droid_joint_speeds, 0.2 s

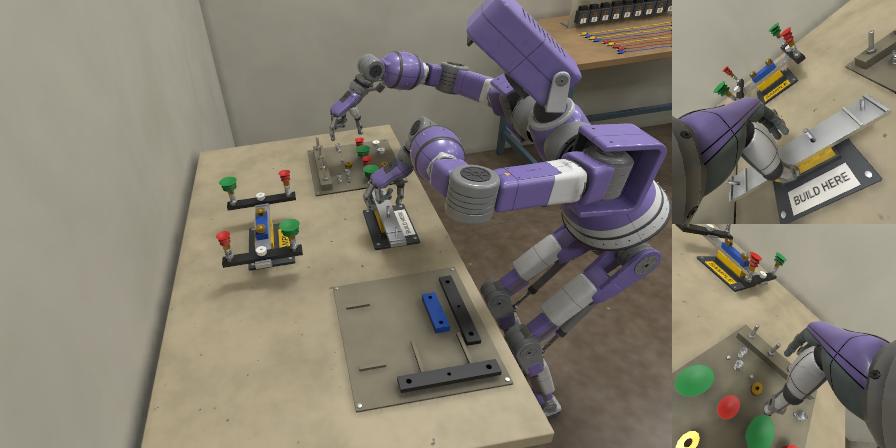R joints 98 76 -49 93 83 -71 3, 549 -421 125, 0 0 -100, 98 18 0, 55, tips 15 -3 125, 15 91 126, 6 44 74, -10 40 66. L joints 129 15 -92 110 59 -91 96, 497 -59 85, 0 0 -100, -100 -1 0, 53, tips 14 -13 125, 23 -80 125, 6 -80 125, -10 -40 66. Torso joints 348. Base. Camera 706 982 825, -5 -80 -60, -99 13 -9

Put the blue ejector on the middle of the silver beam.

[-0.42, 0.09, -0.13, 0.07, -0.05, 0.54, 0.01, 0.57, 0.001, 0.037, 0.002, 0.000, -0.037, 0.001, 0.000, 0.000, 0.000, 0.000, 0.000, 0.000, 0.23, 0.52, 0.17, 0.38, 0.28, -0.05, -0.19, 0.54, 0.005, -0.011, 0.000, 0.000, 0.014, 0.000, 0.000, 0.005, 0.000, 0.000, 0.002, 0.007, -0.006, 0.000, 0.000, 0.00]
